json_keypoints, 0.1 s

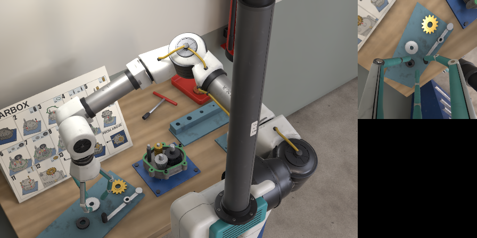R 409 172 96, -1 -1 -100, -95 -32 1, 44, tips 0 -28 199, 25 15 200, -25 14 199. Base. Camera -408 406 1342, 56 -37 -74, -54 -84 1
{"arm": {"points": [409.5, 172.7, 215.7, 439.1, 182.0, 95.4, 378.2, 161.2, 96.0], "thumb": [0.0, -28.5, 199.4], "index": [24.9, 14.6, 199.7], "middle": [-24.7, 14.1, 199.4]}, "base": [0.0, 0.0, 0.000]}

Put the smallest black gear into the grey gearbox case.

{"arm": {"points": [402.9, 218.1, 191.8, 432.9, 229.2, 71.7, 372.0, 206.6, 72.0], "thumb": [0.0, -28.7, 199.5], "index": [25.1, 14.8, 199.7], "middle": [-25.0, 14.3, 199.4]}, "base": [-0.1, 0.2, 0.000]}
